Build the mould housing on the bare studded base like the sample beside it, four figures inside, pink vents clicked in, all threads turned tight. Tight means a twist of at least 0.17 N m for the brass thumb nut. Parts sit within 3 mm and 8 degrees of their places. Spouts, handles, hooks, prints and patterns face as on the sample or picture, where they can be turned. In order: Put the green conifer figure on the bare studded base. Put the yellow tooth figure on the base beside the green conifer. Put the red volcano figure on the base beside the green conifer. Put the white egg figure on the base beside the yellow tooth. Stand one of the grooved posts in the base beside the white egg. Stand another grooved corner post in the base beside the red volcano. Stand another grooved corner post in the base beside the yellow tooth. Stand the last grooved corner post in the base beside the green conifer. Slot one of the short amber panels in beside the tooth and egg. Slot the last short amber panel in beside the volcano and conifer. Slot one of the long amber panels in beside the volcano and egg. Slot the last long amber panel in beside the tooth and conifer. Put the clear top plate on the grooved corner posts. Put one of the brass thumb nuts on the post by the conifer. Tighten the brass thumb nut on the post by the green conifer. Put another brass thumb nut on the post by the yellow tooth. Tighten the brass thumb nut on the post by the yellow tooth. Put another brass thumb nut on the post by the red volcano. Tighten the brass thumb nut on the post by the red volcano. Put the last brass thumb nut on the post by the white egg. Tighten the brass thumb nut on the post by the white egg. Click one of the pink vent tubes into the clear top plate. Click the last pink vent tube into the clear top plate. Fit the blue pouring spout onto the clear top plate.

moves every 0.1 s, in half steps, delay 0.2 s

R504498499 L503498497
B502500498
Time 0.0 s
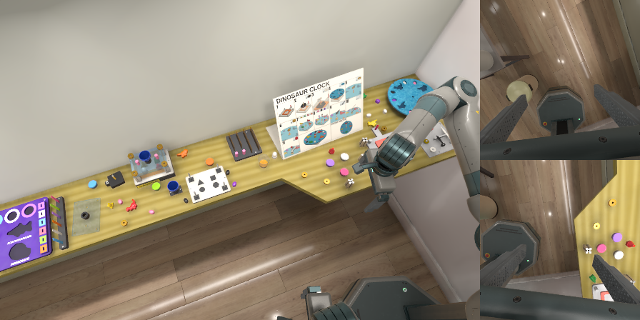C562 R594744345500600500495500600128e658692399 L535718245500600500494500600128e573662169

B508498493
B516496487
B525494480
B533493474
R498500499 B540491468
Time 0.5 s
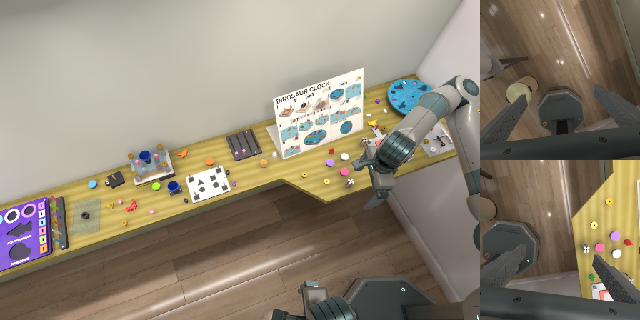C562 R593744349500600500498500600128e658692401 L530718251500600500498500600128e564662174

B546490463
B551488458
B555487455
B557486452
B559485451
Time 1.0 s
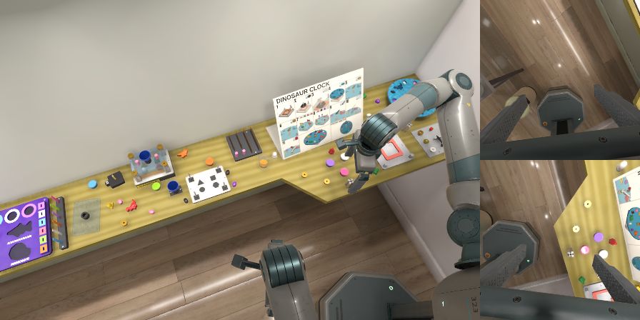C562 R585744364500600500511500599128e656692407 L511718274500600500510500599128e540662191

B559485451
B559486452
B557486453
B554487455
B549488459
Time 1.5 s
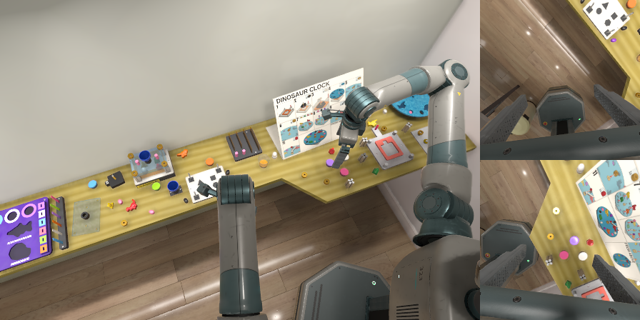C562 R579744387500600500528500596128e657691416 L490718312500600500527500596128e504662224

B544490464
B538491469
B531493474
B523495481
B515497488
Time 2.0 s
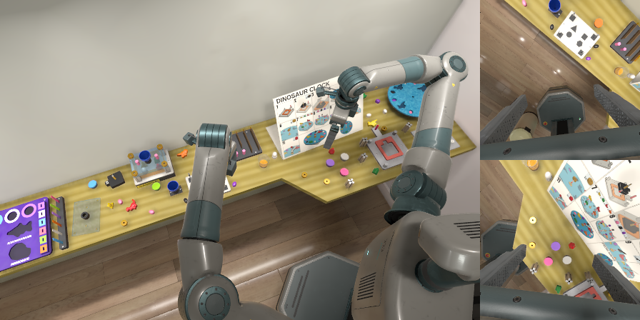C562 R577744406500600500541500591128e659691425 L478718344500600500541500591128e477662259

B507499494
B503503493
B504510484
B509518471
B514525459
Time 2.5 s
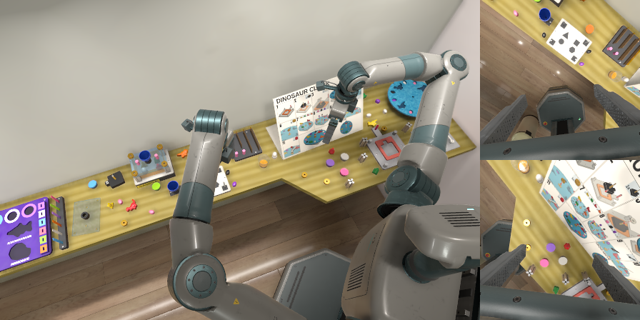C562 R579744408500600500545500589128e660691424 L478718350500600500545500590128e472662265

B519531449
B522537439
L501498498 B525542431
B526545425
B528546421
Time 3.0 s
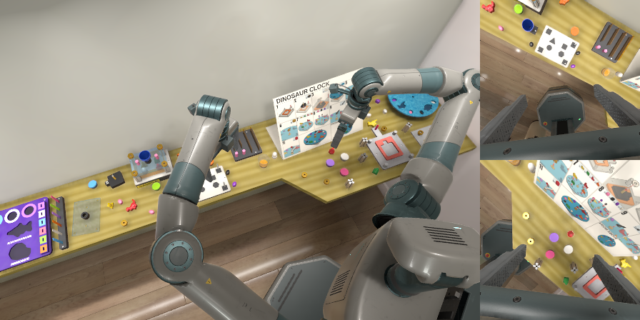C562 R589744401500600500561500579128e673692400 L479719363500600500561500579128e457662281

B529547420
B529547420
B528546423
B526543427
B524539434
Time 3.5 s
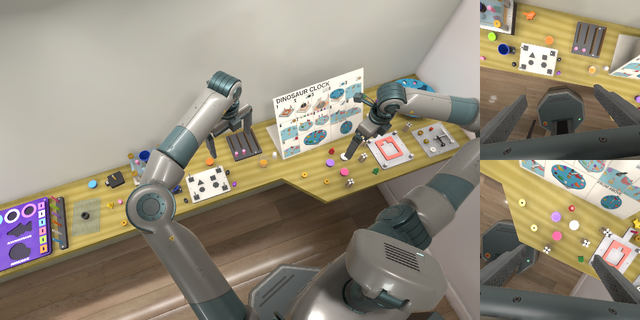C562 R602744385500600500581500558128e683692361 L486718381500600500581500559128e443662308

B520534442
B516528452
B512522463
B508515476
B504507488
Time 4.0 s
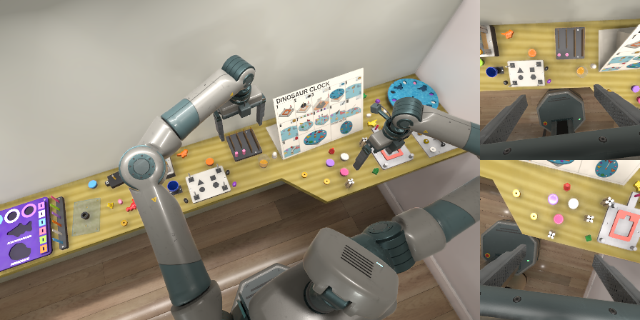C562 R609744373500600500591500541128e683691333 L494718392500600500591500542128e438662329

hold
hold
hold
hold
hold
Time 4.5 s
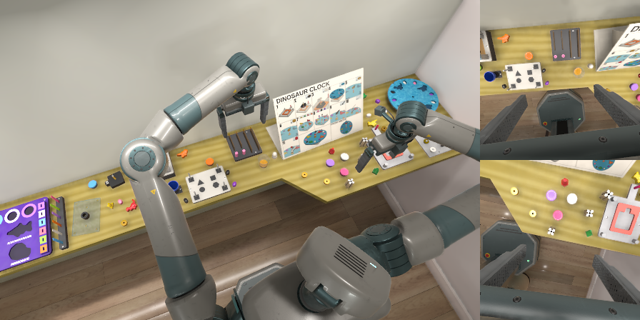C562 R610744372500600500592500539128e683691331 L496718393500600500592500540128e437662331

hold
hold
hold
hold
hold
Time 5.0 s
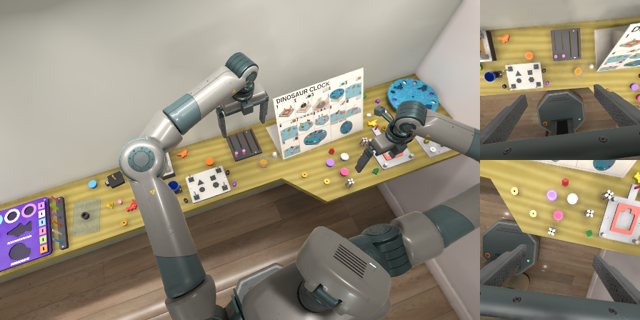C562 R610744372500600500592500539128e683691331 L495718393500600500592500540128e437662331

R499498498500502500500
R501498498500504500500
R504498501500506500500e501508502
R507496502502508499500e499510502
R507496504502512499500e501512502
R509496503502514499500e502512499
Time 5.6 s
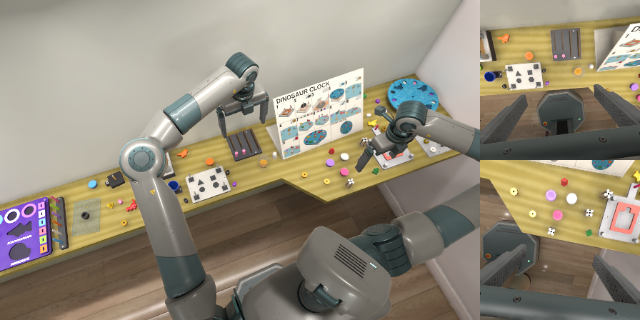C562 R610744372500600500593500537128e683691331 L495718393500600500592500540128e437662331

R512496505500516500500e500510500
R512496507500518500500e502512499
R515496508502522499500e503512497
R516496510502524499500e503512497
R517496509502526499500e503514497
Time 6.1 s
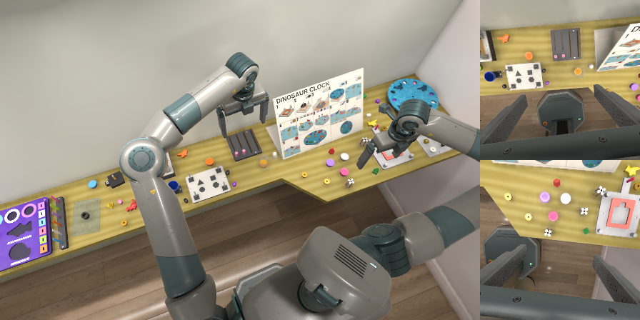C562 R612744374500600500596500528128e683693330 L495718393500600500592500540128e437662331

R520496511502528499500e505514494
R520496511502528499500e503516497
R521496512500530500500e502516499
R521496512500530500500e502516499
R521496512500532500500e501516502
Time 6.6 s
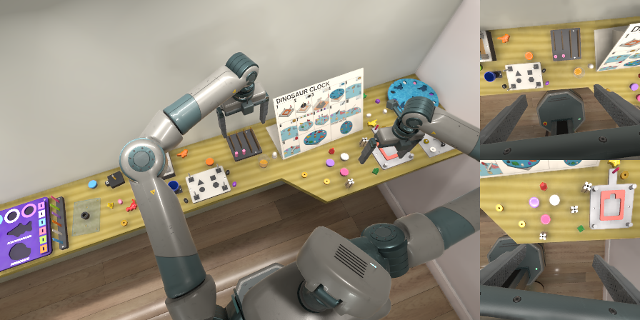C562 R616744376500600501599500511128e684695328 L495718393500600500592500540128e437662331

R522498512500532500500e502516499
R522498512500534500500e502516499
R522498512500534500500e502516499
R520498511502532499500e501516502
R520498511502532499500e501518502
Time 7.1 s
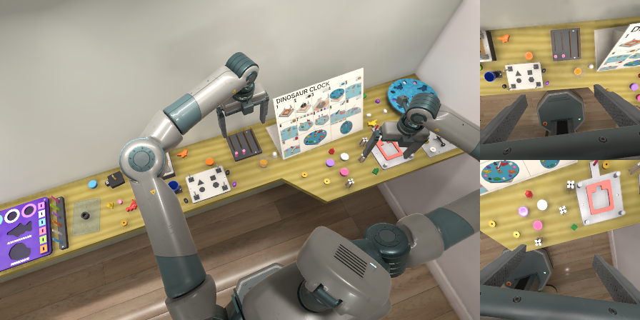C562 R620743379500600501599500489128e685697327 L495718393500600500592500540128e437662331

R518498511500532500500e502516501
R518500511500532500500e501516504
R516500510500530500500e499512504
R516500510500528500500e500514506
R515500508500526500500e499512504
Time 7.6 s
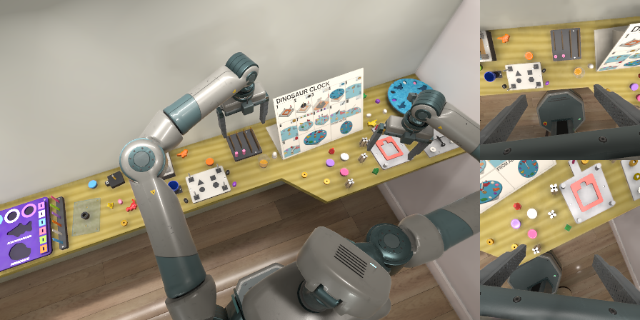C562 R624744381500600501595500470128e685700327 L495718393500600500592500540128e437662331

R515500508500524500500e501512504
R512500507500524500500e499510504
R511500507500522500500e499510504
R508500506500520500500e498510507
R507500504500518500500e498510507 Le505506503
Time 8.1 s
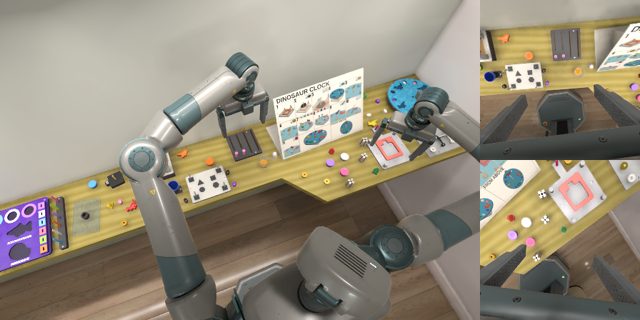C562 R627744384500600501588500453128e685703327 L495718393500600500592500540128e437662331

R507498504500516500500
R507498502500512500500
R505498503500510500500
R502498501500508500500
R502498499
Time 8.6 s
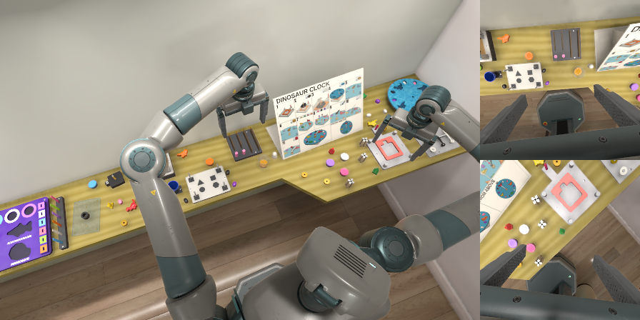C562 R629744385500600500582500443128e685704327 L495718393500600500592500540128e437662331

hold
hold
hold
hold
R499496496
R496496495
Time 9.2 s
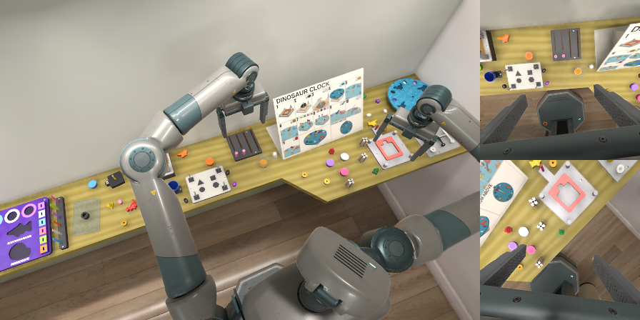C562 R629744385500600500581500441128e685704327 L495718393500600500592500540128e437662331

hold
hold
R499496496
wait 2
R501522498500502500460 L478508490500492500460
R503550497499504498460 L455518483500484500460
R505590496499506498460 L420534472500470500460
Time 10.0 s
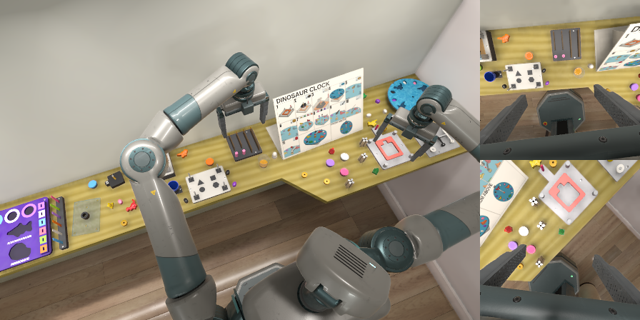C562 R629745385500600500580501441126e685704327 L495718393500600500592500540113e437663331

R505618496500506500460 L393546466500462500460
R505638494500504500460 L374554459500454500465
R503642495500504500478 L368558457500452500500e394524443
R503624495 L367560455500450500500
R501598496 L365560456500450500500
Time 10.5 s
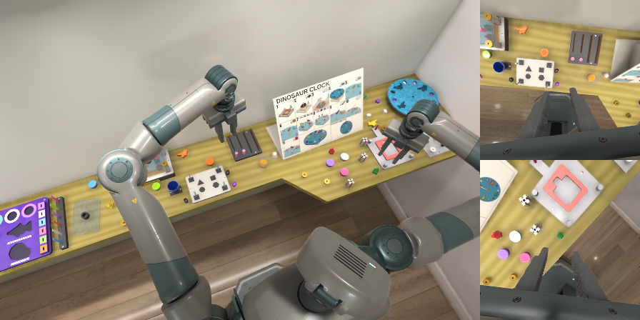C562 R630764385500600499579499438034e687705323 L479726388500600500581500558038e424665326

R501562496 L364560454500448500500
L364560454500448500500
L364560454500448500500
L364560454500450500500e421534426
R499498498 L365560456500450500500e427534426
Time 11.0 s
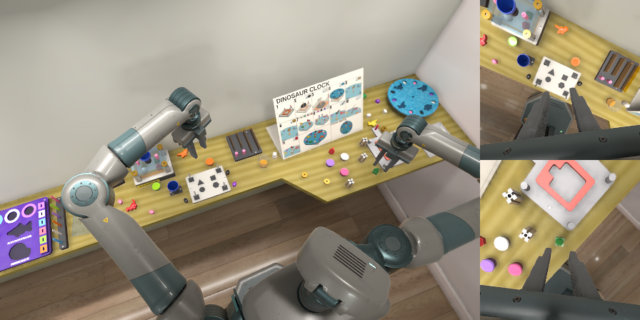C562 R631780385500600499578499437034e687705322 L450739379500600500554500584038e400672310

L365560456500450500500e433534426
L365560456500450500500e438536427
Re500506506 L363560456500448500500
L363562454498448501500
L363562456500448500500
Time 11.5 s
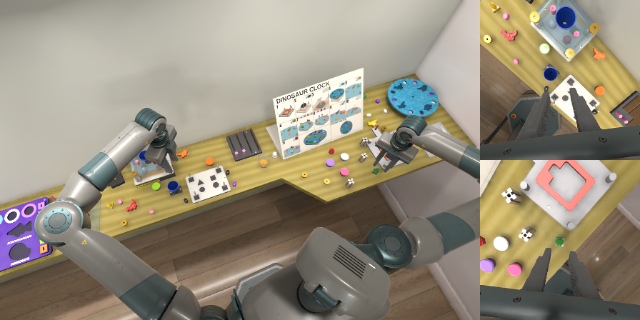C562 R631780385500600500578500437034e687705322 L425751372500600500524500597038e387679295

L365560456500450500500
L365560456501450502500e462536436
L364560454501450502500e467532439
L365560456501450502500e470534444
Re499504504 L365560456500450500500e475532447
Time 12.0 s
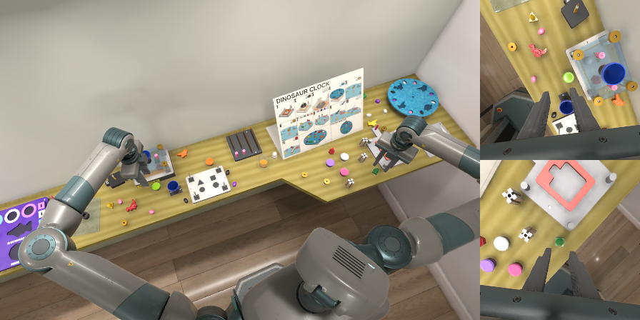C562 R631780385500600500578500437034e687705322 L399763364500600500490500599038e378687282

L363562456500448500500
L365562456500450500500
L370558458501450502500
L388550463501458502500
L413538470501468502500
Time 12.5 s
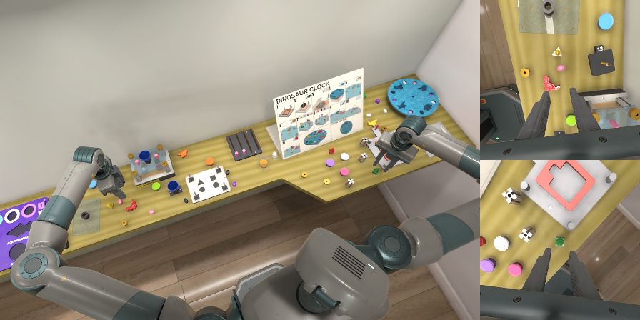C562 R630780385500600500578500437034e687705322 L375773357501600500460500592038e374692274

L445522479501480502500
hold
L488502495
hold
hold
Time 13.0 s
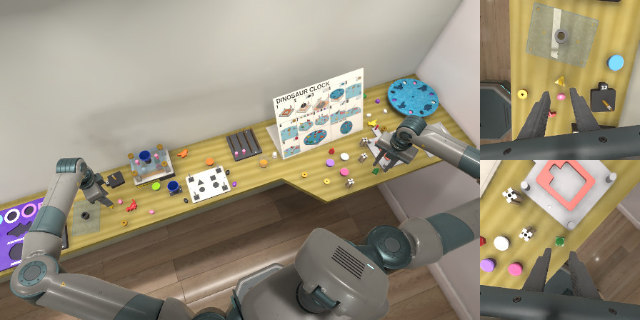C562 R630780385500600500578500437034e687705322 L362780353500600500445500583038e372697269

hold
hold
L501498498
hold
R502498499 L503496495
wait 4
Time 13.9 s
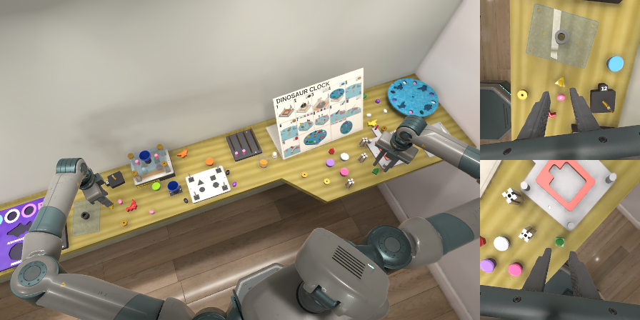C562 R631780385500600500578500437034e687705322 L362779353500600500445500583038e372696269

R504520507502494499500
R509542514502490499500
R509566516
R507578510
R503572503
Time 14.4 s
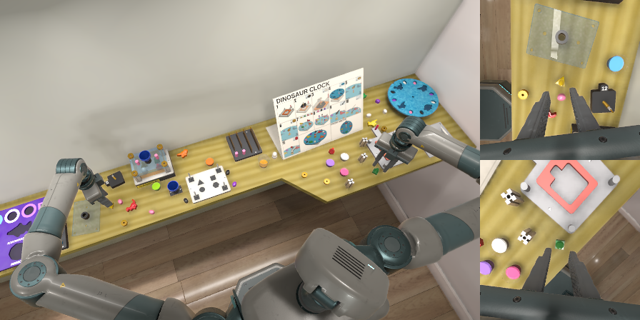C562 R631784387501600500580500440034e687705323 L362779353500600500445500583038e372696269

R502556499
R501534498
hold
R499506498
hold
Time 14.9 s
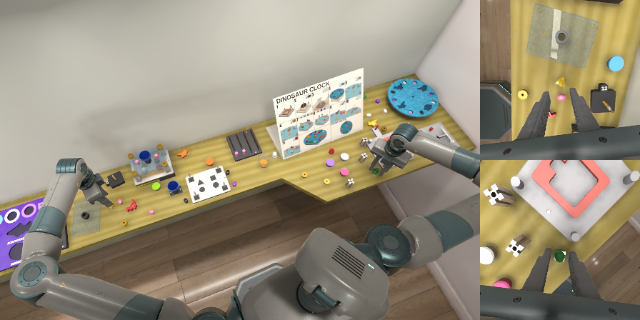C562 R632795388501600500581500441034e686706325 L362779353500600500445500583038e372696269

hold
hold
R499498498501500502466
R498498499
R499498498
R499498498500500500500
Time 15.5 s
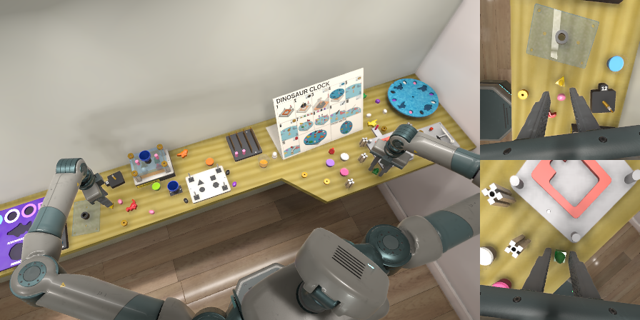C562 R632795388500600500581500441019e686706325 L362779353500600500445500583038e372696269

R501494498
R501488498
R501468498
R495444497
R476414497500502500500
R450396494500504500500
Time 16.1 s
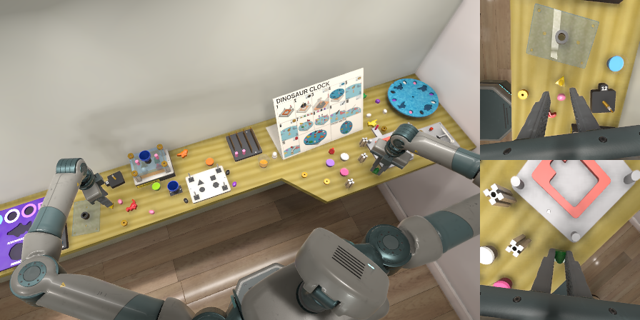C562 R632793388500600500581500441019e686705324 L362779353500600500445500583038e372696269

R414400491500508500500
R385416487500512500500
R364442485500514500500
R353462485498514501500e440500617
R347478484498514501500e426496627 Le503496503
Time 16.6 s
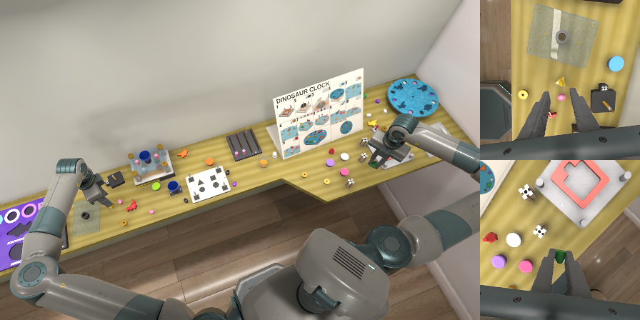C562 R619776387500600501578500437019e683705333 L362779353500600500445500583038e372696269

R344488483500516500500
R344494483500516500500
R342494484500516500500
R342496484501516502500
R342498482501516502500
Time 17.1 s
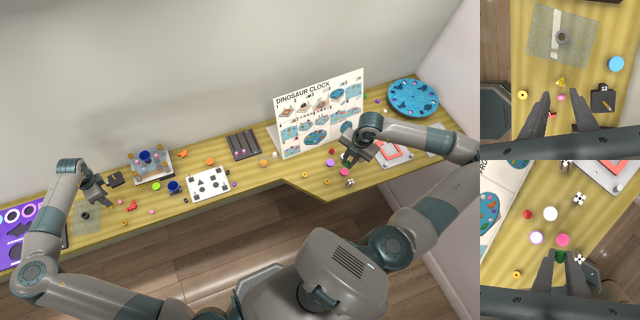C562 R592773385501600500572500430019e671705352 L362779353500600500445500583038e372696269

R342500482501516502500
R342498484501516502500
R342498484501516502500e348498597
R342498484501516502500e338494585
R342498484501516502500e337496575
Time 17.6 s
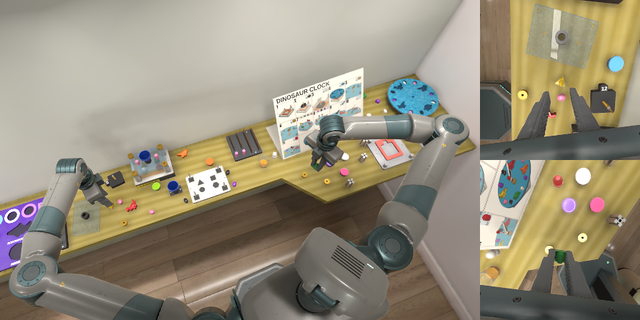C562 R559773382501600500563500423019e641705380 L362779353500600500445500583038e372696269

R344500483500516500500e338498565
R345498485501516502500e334498551
R343498486501516502500
R343498488501516502500
R342496490501516502500
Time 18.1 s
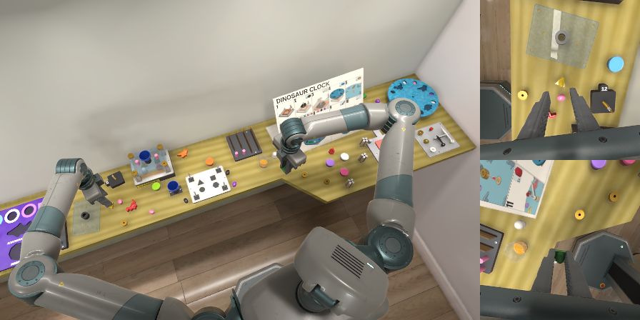C562 R529773380501600500554500416019e609704392 L361780353500600500445500583038e372696269

R343498494501516502500
R344498496501516502500
R345498500501514502500
R344498504502514501500
R346500510502516501500
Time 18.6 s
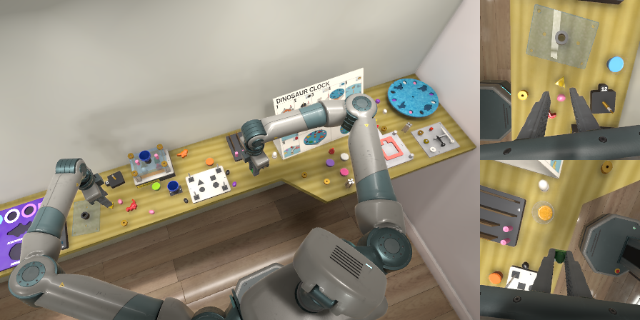C562 R501773379501600500546499411019e584704395 L361780353500600500445500583038e372696269

R349504513502516501500
R369524515501514504500
R393548514501510504500
R428570512
R456580507502504501500
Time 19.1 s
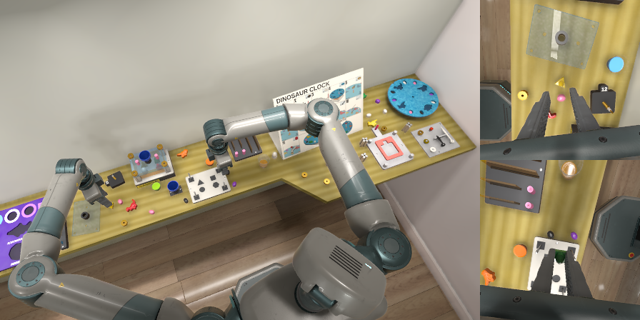C562 R469774380501600499536499407019e552706390 L361780352500600500445500583038e372696269

R478576505
R492566502
R498546501
hold
hold
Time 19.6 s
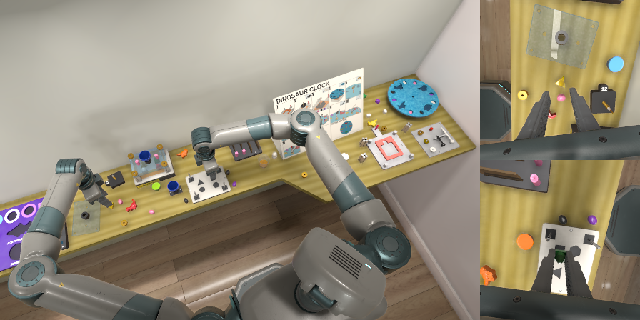C562 R461788382501600500534500406019e546714387 L361780353500600500445500583038e372696269

hold
hold
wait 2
R504498501
R506498500
hold
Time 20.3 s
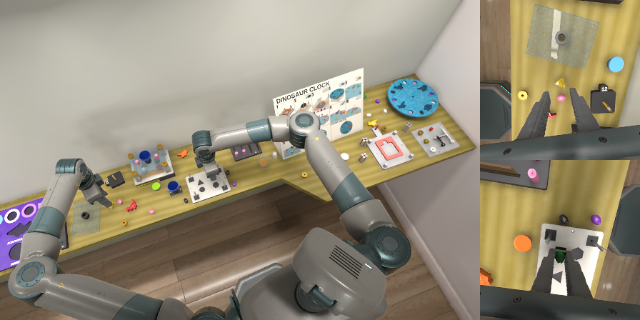C562 R461790382501600500534500406019e546715387 L361780352500600500445500583038e372696269

hold
hold
hold
R504502499 L494518494
R503508497 L486540490
R501512498 L486566490
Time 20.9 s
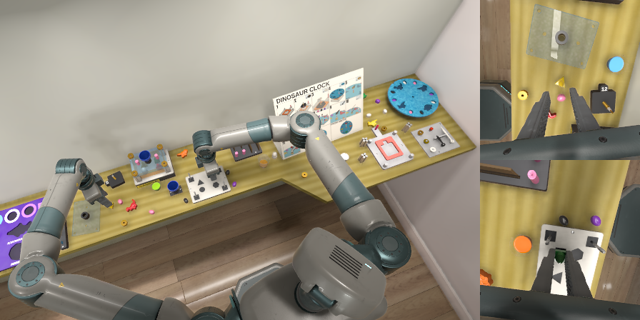C562 R462791382501600500534500406019e546715387 L361780352500600500445500583038e372696269

R501514498 L491578492
R502514499 L499572496
R504514499 L501556498
L504534499
hold
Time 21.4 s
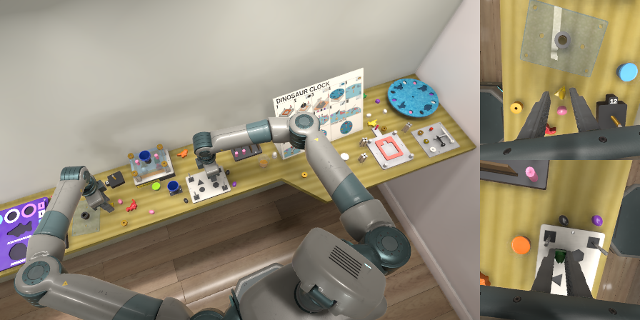C562 R462793382501600500534500406019e546717387 L359793351500600500445500583038e372702270

hold
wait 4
L502496499
L502496501
hold
hold
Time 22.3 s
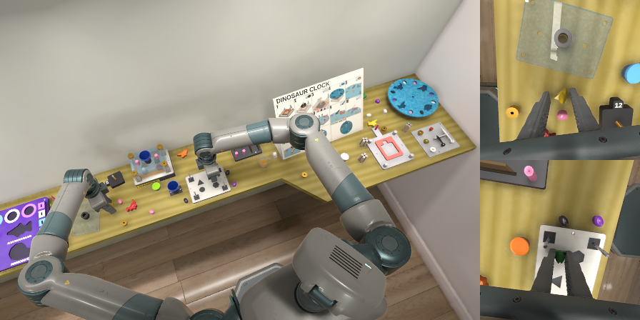C562 R462794382501600500534500406019e546717387 L359796351500600500445500583038e372703270

L504496499
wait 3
R502498499501500502518 L503496497500500500462
R502496499
hold
R502492499
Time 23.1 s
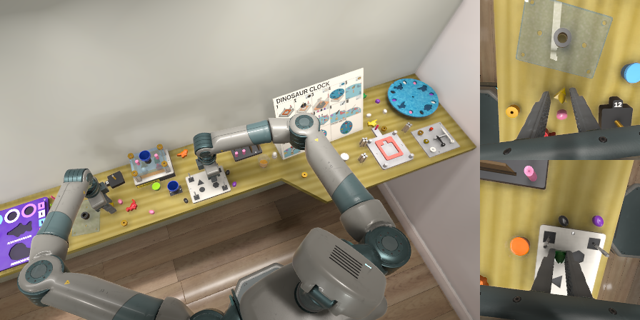C562 R462794382500600500534500406019e546717387 L359795351500600500445500583023e372703270

R502472499 L504494499
R504448499 L502488499
R508412498e504442505 L502468499
R518384499498502501500e513430509 L506442500500498500500
R548380500500504500500 L524414503500494500500
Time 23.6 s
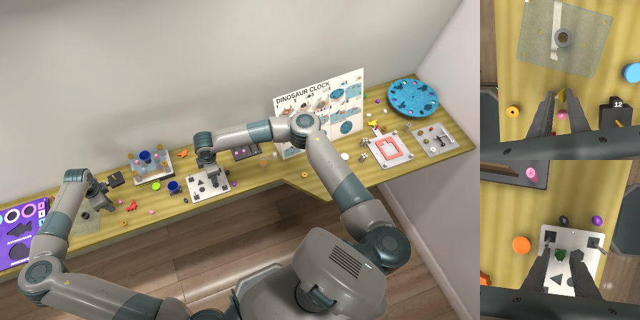C562 R462790382500600501534501406037e547714388 L359795351500600500445500583022e372703270

R582396500500506500500 L550394507500488500500
R616432504499508498500 L586398515500480500500
R637462510498510501500 L615414521498472501500
R651484516498510499500 L635438525498468501500
R655494521498510499500 L646460526498464501500e517472543
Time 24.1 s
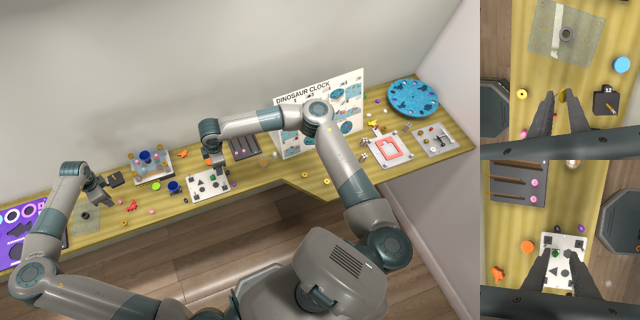C562 R474771382500600501531501405037e562703392 L367779353500600501439500579022e372694269

R656498525499510498500 L652476526499462498500e520478552
R656498530499512498500 L654486526499462498500e525478559
R655498534500512500500 L655492528501462498500e526484565
R654498538500512500500 L656496530500462500500e534482577
R653500541500510500500e649498479 L656498531500462500500e539486584
